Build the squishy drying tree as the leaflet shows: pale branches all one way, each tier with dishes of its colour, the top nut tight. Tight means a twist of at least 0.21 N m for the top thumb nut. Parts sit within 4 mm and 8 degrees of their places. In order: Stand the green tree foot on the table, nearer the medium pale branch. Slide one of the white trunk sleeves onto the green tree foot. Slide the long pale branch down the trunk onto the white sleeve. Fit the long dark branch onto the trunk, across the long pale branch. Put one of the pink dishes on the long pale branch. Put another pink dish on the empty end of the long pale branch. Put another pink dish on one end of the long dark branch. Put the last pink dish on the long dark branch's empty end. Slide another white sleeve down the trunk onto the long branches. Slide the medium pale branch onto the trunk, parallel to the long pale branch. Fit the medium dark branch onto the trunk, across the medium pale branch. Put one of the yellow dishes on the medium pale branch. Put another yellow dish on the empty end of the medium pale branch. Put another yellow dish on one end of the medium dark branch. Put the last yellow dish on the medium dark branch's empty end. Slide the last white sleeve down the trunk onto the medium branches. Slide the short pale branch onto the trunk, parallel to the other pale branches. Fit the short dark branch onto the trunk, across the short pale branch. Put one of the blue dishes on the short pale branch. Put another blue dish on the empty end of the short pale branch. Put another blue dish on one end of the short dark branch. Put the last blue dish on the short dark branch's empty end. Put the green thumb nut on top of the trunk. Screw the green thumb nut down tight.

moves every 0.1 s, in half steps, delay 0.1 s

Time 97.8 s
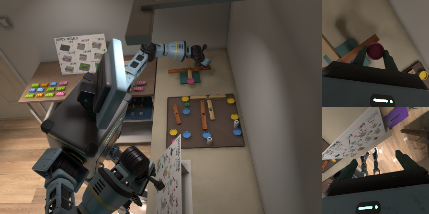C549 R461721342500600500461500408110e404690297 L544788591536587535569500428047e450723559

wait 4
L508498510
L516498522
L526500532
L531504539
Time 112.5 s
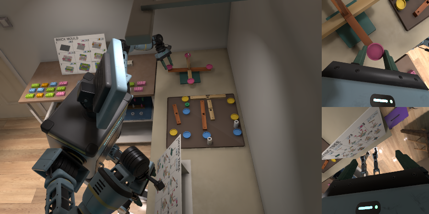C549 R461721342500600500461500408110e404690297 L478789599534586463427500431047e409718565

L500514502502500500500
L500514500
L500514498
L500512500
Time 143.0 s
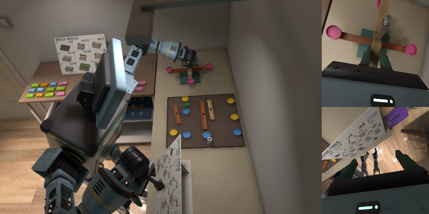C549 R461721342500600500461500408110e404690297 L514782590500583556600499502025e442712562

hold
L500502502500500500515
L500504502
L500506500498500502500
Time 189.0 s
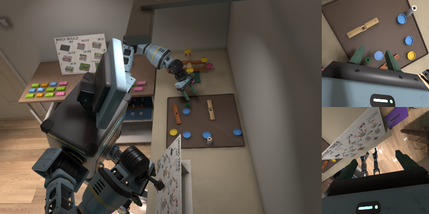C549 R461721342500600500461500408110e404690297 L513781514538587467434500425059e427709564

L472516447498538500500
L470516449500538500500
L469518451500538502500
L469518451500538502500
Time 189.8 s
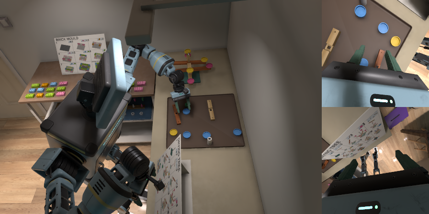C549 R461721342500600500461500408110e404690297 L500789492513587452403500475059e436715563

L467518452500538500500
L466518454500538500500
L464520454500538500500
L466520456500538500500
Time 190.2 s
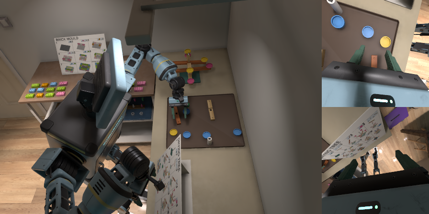C549 R461721342500600500461500408110e404690297 L492793481499587450400500503059e444718562

L468520459500536500500
L470518465500532502500
L475516472500526502500
L482512480500520500500
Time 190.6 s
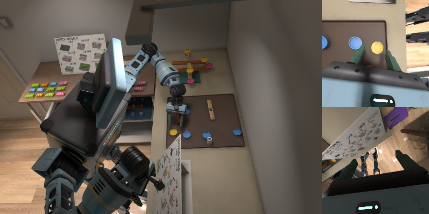C549 R461721342500600500461500408110e404690297 L485798472485587452404500530059e452723558

L487508485500514500500
L494504491500508500500
L497502495
hold
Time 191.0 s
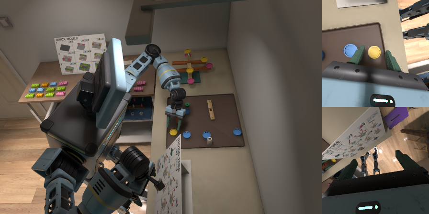C549 R461721342500600500461500408110e404690297 L482800469480587454409500540059e456726556

hold
hold
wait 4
L501514504
L501530506
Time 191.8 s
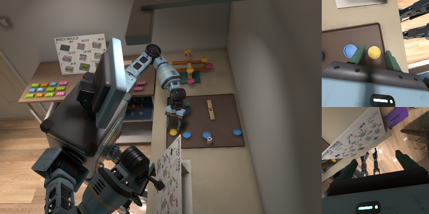C549 R461721342500600500461500408110e404690297 L482800469480587454409500540059e456726556

L499546506
L499556504
L500550502
L500534500
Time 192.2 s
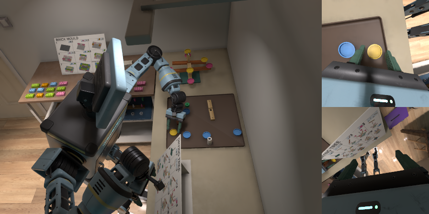C549 R461721342500600500461500408110e404690297 L482809470480587454408500540059e458728555

L500518500
hold
L500502500
L500500500500500500480
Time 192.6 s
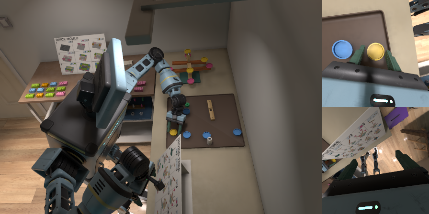C549 R461721342500600500461500408110e404690297 L482814470480587454408500540059e459730554

hold
hold
hold
hold
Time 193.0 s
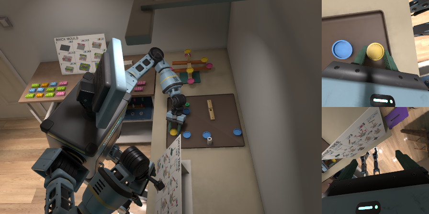C549 R461721342500600500461500408110e404690297 L482814470480587454408500540047e459730554

L500500500500500500492
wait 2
L500486500
L502472502
L502464511500496500500
L505460524500490500500
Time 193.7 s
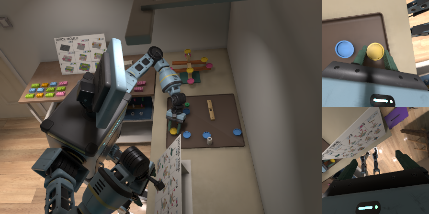C549 R461721342500600500461500408110e404690297 L482810470480587454408500540047e458729555

L512458551500478500500
L517458579500468500500e421450535
L517460595500464500500
L519462600498464502500
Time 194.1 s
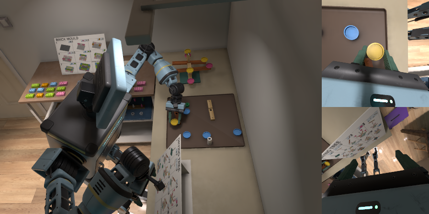C549 R461721342500600500461500408110e404690297 L485801484489587451403500522047e447720561

L518464604500464502500
L515464605500466500500
L513464605500468500500
L513466605500470500500e432480503
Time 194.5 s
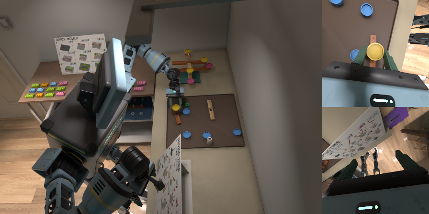C549 R461721342500600500461500408110e404690297 L488793506502586450400500496047e428710564

L512466604500470500500e439488500
L509466606502472500500e447488498
L507466607502474500500
L505466607500476500500
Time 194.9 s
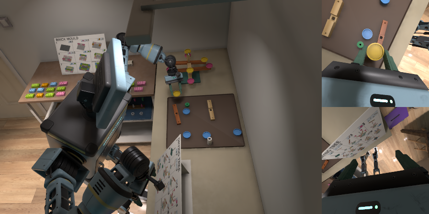C549 R461721342500600500461500408110e404690297 L491785530513586451403500475047e415706564

L503466607500476500500
L501466606500478500500
L497466607502480500500e484502499
L495466607502480500500e490506500
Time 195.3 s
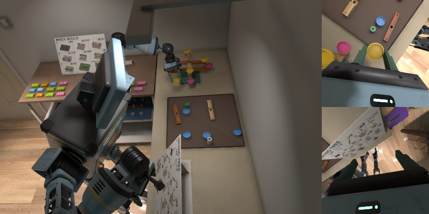C549 R461721342500600500461500408110e404690297 L491777553521586454409500458047e408705563

L491468606500482500500
L486470607500484500500
L481472606502484500500
L475476605502484502500
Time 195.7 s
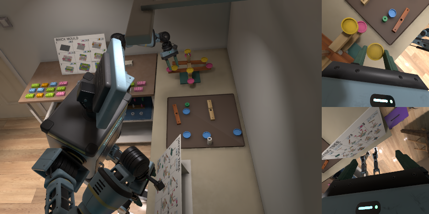C549 R461721342500600500461500408110e404690297 L488770577527586457416500447047e407706564

L472484598502484500500
L470494588502484500500
L471502572500484500500
L475508554500486500500
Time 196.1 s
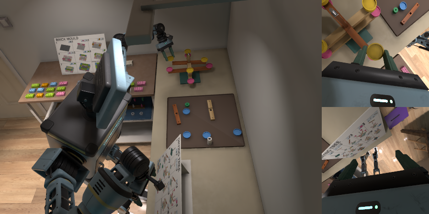C549 R461721342500600500461500408110e404690297 L482767597532586461423500437047e410707564

L480508537502490500500
L487506522502494502500
L494504509500496502500
L500502502500498500500
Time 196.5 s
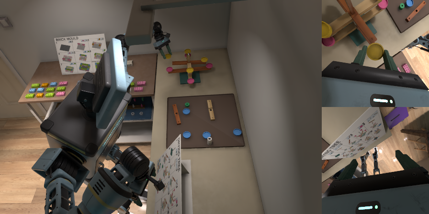C549 R461721342500600500461500408110e404690297 L478769605534587463427500432047e412710565

hold
hold
hold
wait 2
L509500494
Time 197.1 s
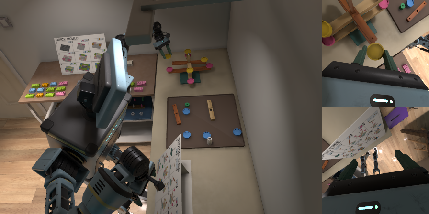C549 R461721342500600500461500408110e404690297 L478769605535587464427500431047e412710565

L521500488
L535500480
L541500478
L535504480
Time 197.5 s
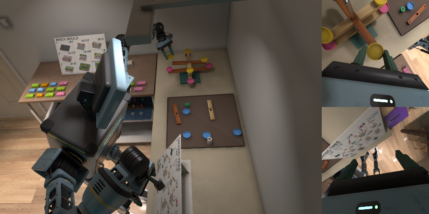C549 R461721342500600500461500408110e404690297 L483769601534587464427500431047e413709565

L521508488
L509514494
L502516498
L500516500
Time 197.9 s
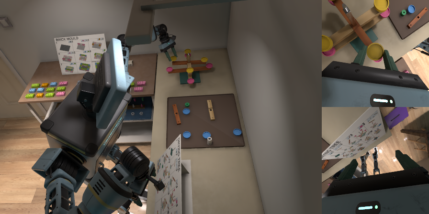C549 R461721342500600500461500408110e404690297 L487771599534587463427500431047e415709565

L500514500
L500514500
L500516500
L498516502e498512502
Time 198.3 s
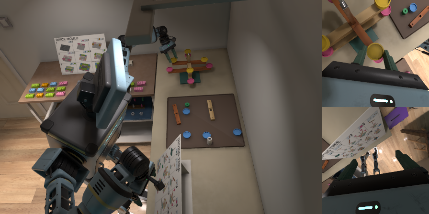C549 R461721342500600500461500408110e404690297 L488774599535586463428500431047e416711565

L498516502
L500514500
L500514500
L500510500
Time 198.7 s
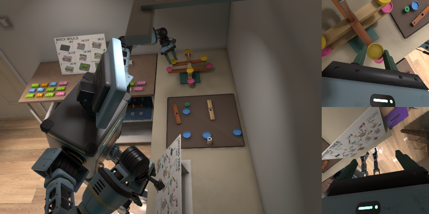C549 R461721342500600500461500408110e404690297 L487777599535586464428500431047e416713565

hold
hold
L500498500
L500496500500500500515
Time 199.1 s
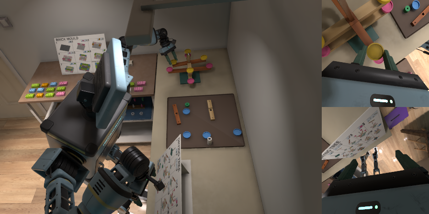C549 R461721342500600500461500408110e404690297 L487778599535586464428500431047e416713565

L500496500
hold
hold
hold
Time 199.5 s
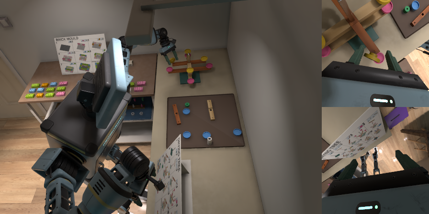C549 R461721342500600500461500408110e404690297 L487777599535586463428500431062e416713565

hold
hold
hold
hold
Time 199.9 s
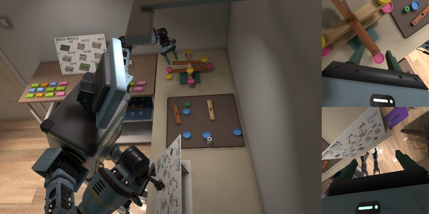C549 R461721342500600500461500408110e404690297 L487777599535586463428500431062e416713565

hold
hold
hold
hold
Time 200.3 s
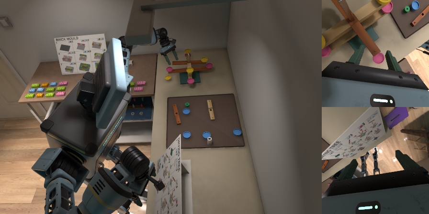C549 R461721342500600500461500408110e404690297 L487777599535586464428500431062e416713565

hold
L495488505
L490476510
L481474514500498500500
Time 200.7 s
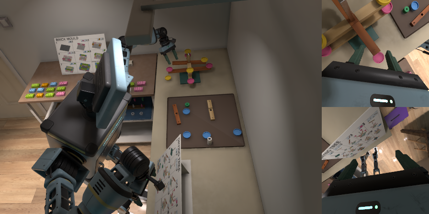C549 R461721342500600500461500408110e404690297 L487776600535586463428500431062e416713565

L473484515500492500500
L458512514502484500500
L443544511502476502500
L434568511502470502500
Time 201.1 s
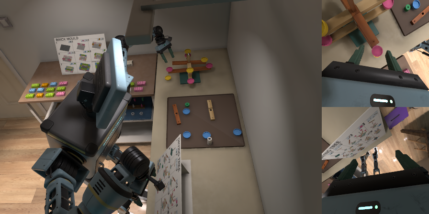C549 R461721342500600500461500408110e404690297 L479776603537587467434500425062e411711565

L433582511502466500500
L440588506500466500500
L449586502500468500500e451532490
L462576494500472500500
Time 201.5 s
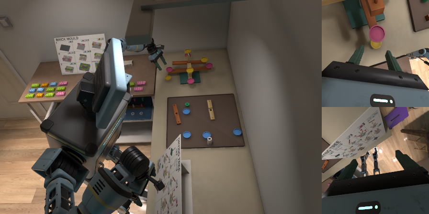C549 R461721342500600500461500408110e404690297 L466793605544587477454500411062e398714563

L476562487500476500500
L487546485500482498500
L492530488500488498500
L497516493500494500500
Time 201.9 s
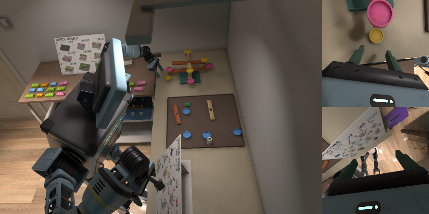C549 R461721342500600500461500408110e404690297 L461806603548587485470500405062e391719561

hold
L500502500500498500500
L500500500
L500500500500500500500
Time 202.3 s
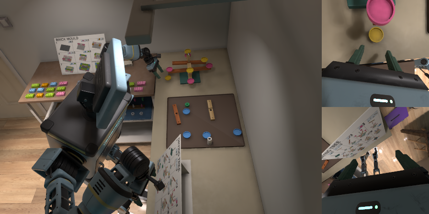C549 R461721342500600500461500408110e404690297 L461807602548587486472500404062e390719561

hold
hold
L512506500
L527514499
L540522494
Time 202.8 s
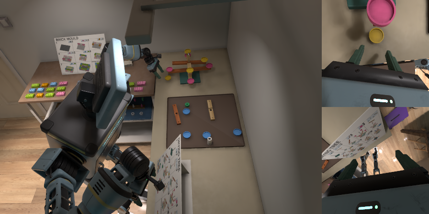C549 R461721342500600500461500408110e404690297 L462808602548587486472500404062e391720562

L547526489
L544522486
L535516491
L520512494
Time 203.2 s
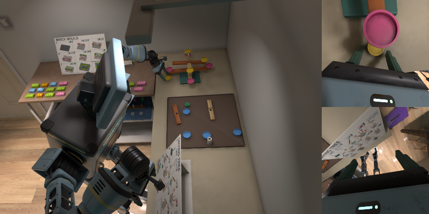C549 R461721342500600500461500408110e404690297 L472813600548587486472500404062e398723564

L509506498
hold
L500500500
L500500500500500500477
hold
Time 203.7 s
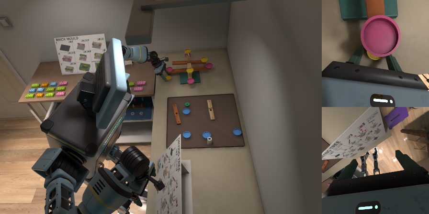C549 R461721342500600500461500408110e404690297 L474814600548587486472500404062e400724564

hold
hold
hold
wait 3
L489494504
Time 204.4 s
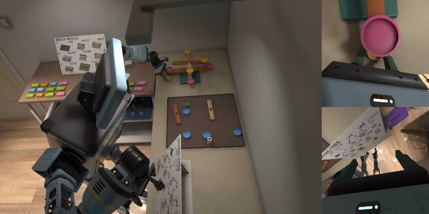C549 R461721342500600500461500408110e404690297 L474814600548587486472500404047e400724564

L474486507
L453474513
L442468517
L443470517
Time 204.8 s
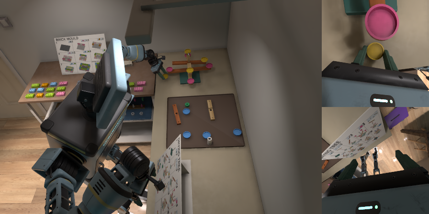C549 R461721342500600500461500408110e404690297 L466810602548587486472500404047e396722563

L456472516
L479464522
L502452529
L525432528
